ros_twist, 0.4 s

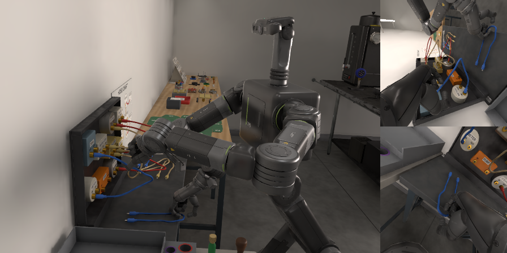R 331 42 817, 2 9 -100, 99 -16 0, 10, tips 17 29 107, 18 65 108, 6 44 74, -10 41 65, -22 39 59. L 531 130 1076, 65 -30 -70, 42 91 0, 9, tips 17 -30 106, 18 -65 108, 7 -43 74, -10 -40 66, -21 -39 60. Base. Camera 586 1119 1513, -23 -93 -29, -97 22 4

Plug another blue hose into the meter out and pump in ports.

right_twist: {linear: {x: 0.012, y: -0.029, z: 0.096}, angular: {x: -0.17, y: 0.02, z: 0.30}}
right_gripper: {position: 0.010}
right_thumb: {thumb_x: 0.000, thumb_y: 0.000, thumb_z: 0.000}
right_index: {index_x: 0.000, index_y: 0.000, index_z: 0.000}
right_middle: {middle_x: 0.000, middle_y: 0.000, middle_z: 0.000}
right_ring: {ring_x: 0.000, ring_y: -0.002, ring_z: 0.003}
right_little: {little_x: 0.000, little_y: 0.000, little_z: 0.000}
left_twist: {linear: {x: -0.034, y: 0.007, z: -0.006}, angular: {x: 0.00, y: 0.00, z: 0.00}}
left_gripper: {position: 0.010}
left_thumb: {thumb_x: 0.000, thumb_y: 0.000, thumb_z: 0.000}
left_index: {index_x: 0.000, index_y: 0.000, index_z: 0.000}
left_middle: {middle_x: 0.000, middle_y: 0.000, middle_z: 0.000}
left_ring: {ring_x: 0.000, ring_y: 0.000, ring_z: 0.000}
left_little: {little_x: 0.000, little_y: 0.000, little_z: 0.000}
cmd_vel: {linear: {x: 0.000, y: 0.000}, angular: {z: 0.000}}
